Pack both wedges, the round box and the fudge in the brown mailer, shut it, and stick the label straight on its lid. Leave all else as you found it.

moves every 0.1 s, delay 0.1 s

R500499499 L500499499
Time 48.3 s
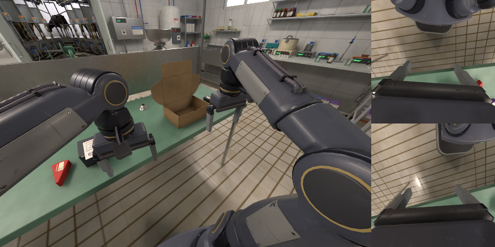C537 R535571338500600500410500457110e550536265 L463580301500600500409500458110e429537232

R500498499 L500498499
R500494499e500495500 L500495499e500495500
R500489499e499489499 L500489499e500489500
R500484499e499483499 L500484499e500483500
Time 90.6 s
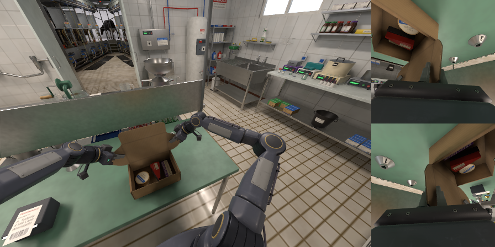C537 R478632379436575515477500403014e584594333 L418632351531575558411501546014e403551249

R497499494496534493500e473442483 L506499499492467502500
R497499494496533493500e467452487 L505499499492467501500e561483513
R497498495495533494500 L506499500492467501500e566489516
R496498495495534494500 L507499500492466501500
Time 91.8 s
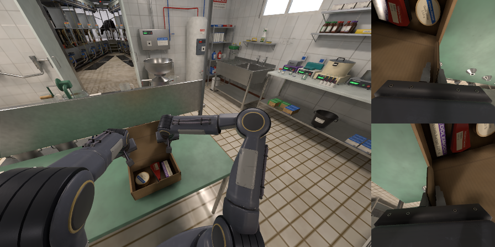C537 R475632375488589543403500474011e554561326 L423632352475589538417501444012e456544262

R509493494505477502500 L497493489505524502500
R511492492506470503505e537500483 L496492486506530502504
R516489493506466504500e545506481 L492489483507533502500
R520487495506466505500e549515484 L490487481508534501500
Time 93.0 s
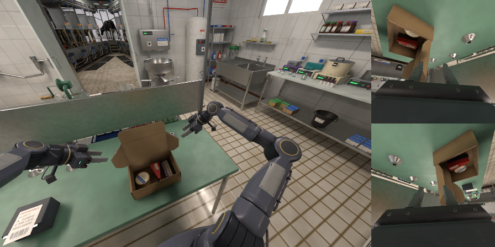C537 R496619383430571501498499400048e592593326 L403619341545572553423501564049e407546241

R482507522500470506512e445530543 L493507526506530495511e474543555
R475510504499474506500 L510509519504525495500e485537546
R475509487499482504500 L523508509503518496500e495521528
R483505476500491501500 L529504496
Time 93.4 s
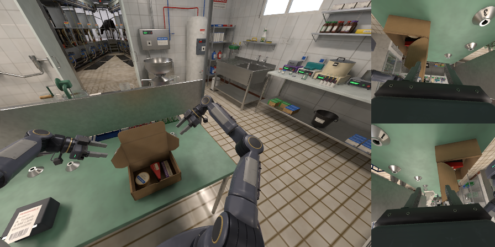C537 R489622390429564471538500407060e573606342 L403622351568565534455500589060e397562261

R487501470 L531501490
R485499472 L531499493
R480500477 L529500500
R477500483 L527500505
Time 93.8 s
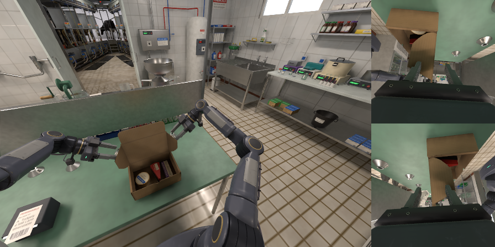C537 R482623380430564468542500409060e573608343 L415623350570564532458500591060e398560261

R481501483502500501500 L525501502502500501500
R490502480506500503500 L522502493506500503500
R500504476512501506500e527510487 L518504484512500505500
R506507475517501508500 L513507478517500508500
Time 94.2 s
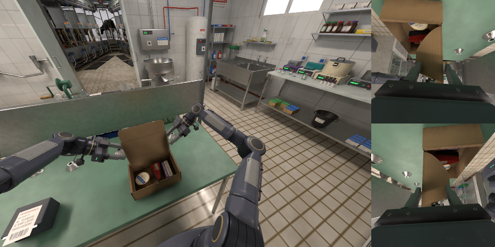C537 R476624372429564472542506409060e575608341 L425624349568564535459494591060e402556258

R508511476520500510500 L510511478521500509500
R509514478522499510500 L509513479522500510500
R508518479522500510500 L508517481522499510500
R507520481522500509500e529529474 L508519482522499510500e494501485
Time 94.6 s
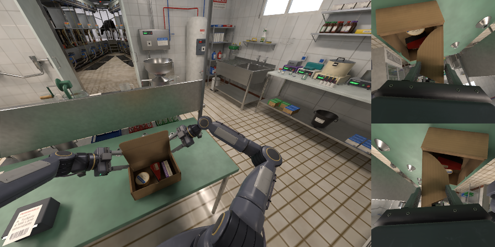C537 R479629363420559490538538416061e590614333 L429629341560560553462463585060e401551246

R506520484519500508506 L507519485519500509507e484508485
R504518487515499506500 L505517488515500507500e477515487
R503516489511500505517 L504516490511500505518e466525486
R501512491507500503500 L505513492508501504500e459534484
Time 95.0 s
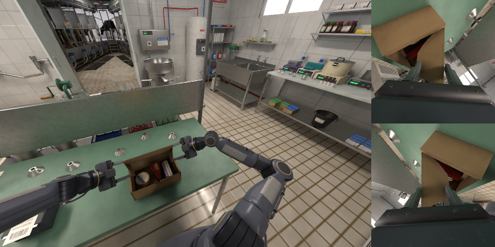C537 R481636358414551505532562428061e600625323 L432637335553551568467439572065e395553238

R501511492506500502527 L504510493507501503516e456542481
R501512492506500502500 L504509493506500502500e460544483
R502511492505500502500 L503507494506500502491e467542485
R501507495503499501500 L502502497505500502500e481527491
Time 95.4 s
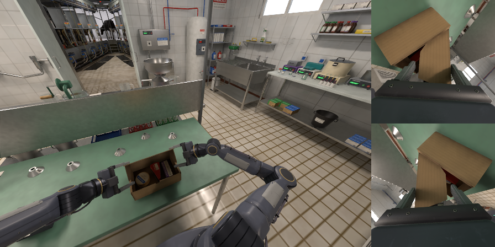C537 R482641355412546510529569434088e603631318 L434642332552547572470432567088e379569231

R500503498 L500498500502500501482
L500497501
L500498501
L500498500
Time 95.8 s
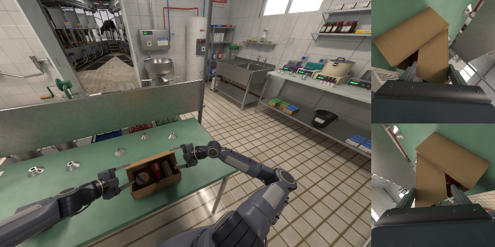C537 R482642354411545510529571436088e604633317 L434641333551546573471429565075e374574229

R504499500500500500494
R516496505500501499500 L500498499501500500494
R527489512499502497492
R529475520498504492500
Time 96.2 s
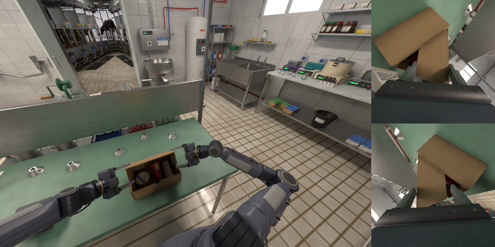C537 R486641355412546510529571436083e605633315 L434641333551546573471430565075e375574229

R520462524497505487500
R503454522497507483500
R487452516497509480500e470415525
R470457503497510479500e455414525
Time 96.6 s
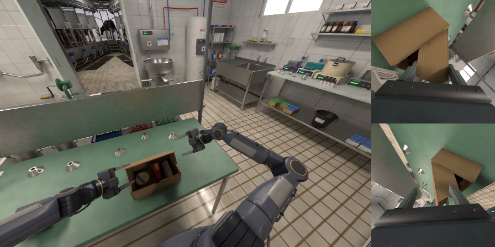C537 R492626365424563515537561430080e604613318 L433641333551546573470430565075e375574229

R458464493496510479500e442418522
R452472485496510480500e434428517
R450477479497509480500e427441514
R451482473497509481500e425456513
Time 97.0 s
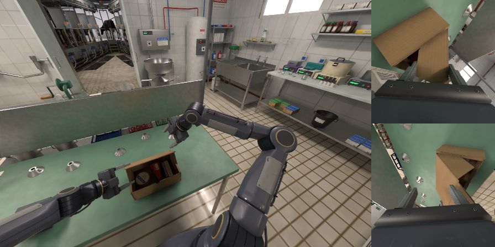C537 R475612362448583520542545421080e582580327 L434641333551546573471430565075e375574229

R453486469497508482500e423473514 L500499499501500500500
R453490463497508481500e418482511
R455494460497508481500e416489506
R461496463498507484500e426493499
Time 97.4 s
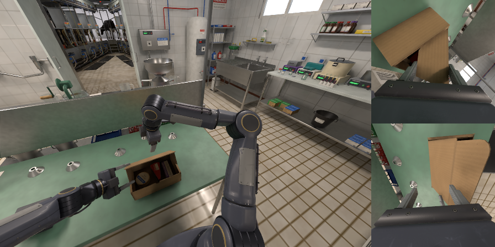C537 R455607349476595520543529414080e551566332 L434641333551546573470430565075e375574229

R469497470498505488500e440497496
R485498483499503493500e467500496
R495499493
hold
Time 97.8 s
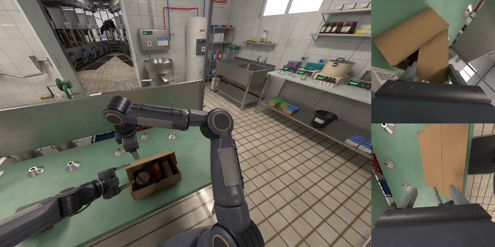C537 R445606339492598519540520411080e527564331 L434641333551546573471430565075e375574229

hold
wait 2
R502499499
hold
R502499500
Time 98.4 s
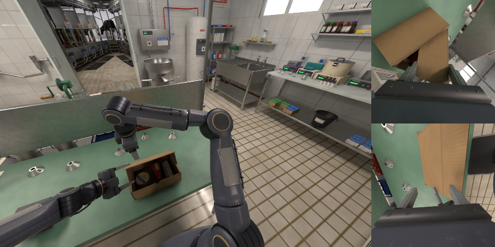C537 R445606339492598519540521411080e527564331 L434641333551546573470430565075e375574229

hold
hold
hold
R503508493
R506517487
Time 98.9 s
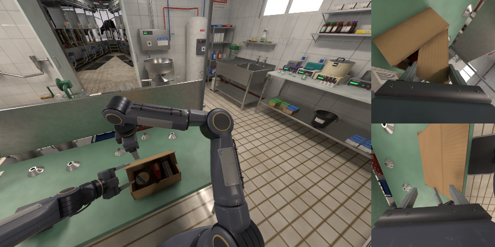C537 R445606339492598519540521411080e527564331 L434641333551546573470430565075e375574229

R508521483500499500500
R508519482
R508520482
R508522482e506504504
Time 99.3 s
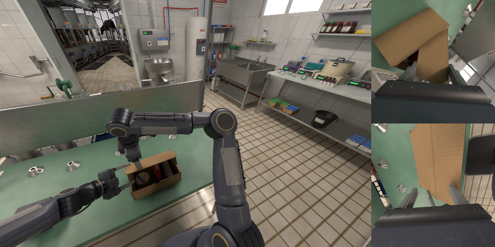C537 R448615333491598519541521411079e530564331 L434641333551545573471429564075e375575229

R507524486500500500500e504506506
R505526491501500501500
R501527499502499501500
R499527505
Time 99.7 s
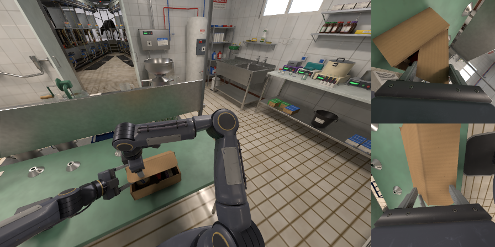C537 R450624329490597521540523411079e532566333 L434642333551545573471429564075e374575229

R496524511498500499500
R495523514493500497500
R494519515488500495500
R494516515486500493500e483527515
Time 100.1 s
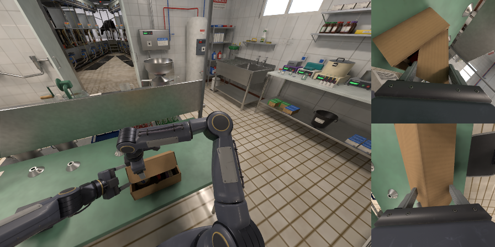C537 R447634333493599515541516410080e530570336 L434642333552545573471430565075e375575230

R495513514485500493500
R496510511487500494500 L501498499501500501517
R498507507492500496500
R499505504
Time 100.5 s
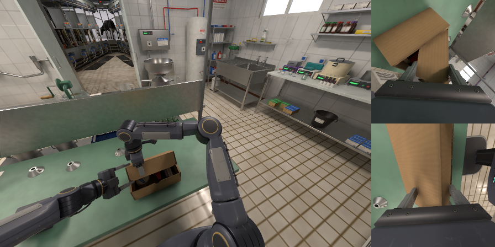C537 R445638338502600495542495409080e523580341 L433642333551546573470430565075e375574230

hold
R501503501499500500497
R501502500499500500509
R501503500501500500500 L499500498
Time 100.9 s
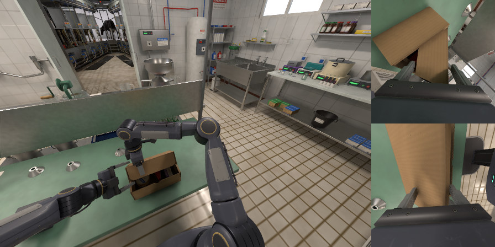C537 R445638339502600494542493409081e522581341 L434641333551545573471429564092e375574229

R502508497505500502500 L491497490e499500485
R504514493508500504500 L482495480500499500497e501498471
R505518491509500504500 L470496471e503498458
R505520491508500503500 L462498467501499500500e504501453
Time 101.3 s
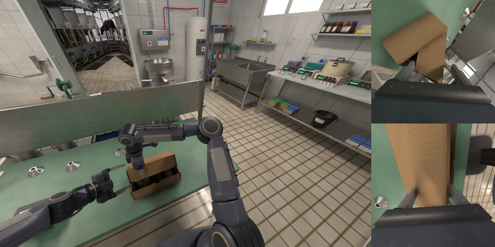C537 R446641337498600502542503409081e524579341 L429640328550545574470429564092e375574223

R505520491506500502500 L456503465501500501490e503508451
R505519491503500501515 L455507467501500501486e500517454
R506518491498500499500 L454509467501499502500e501521456
R505516492494500497505 L455509468501499502493e504517461
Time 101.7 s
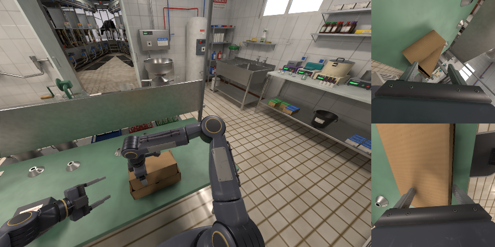C537 R447648334495599511541512410096e527578341 L410642314549545574471428563075e376577204

R505515494493500497500 L455509468e505519465
R504515496494500497500 L454509467501499501493e506518468
R503513498 L456508467501499502500e507515472
R502512498498500498500 L455508467501499502493e505519475
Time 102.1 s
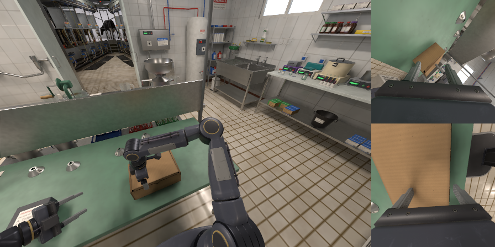C537 R448654332498600503542504409100e526582343 L391646300547545576471427562061e379585188

R502508499498500499500 L454509468501499502500e504521478
L454509468501499502493
L454509467
L455508468501500501493
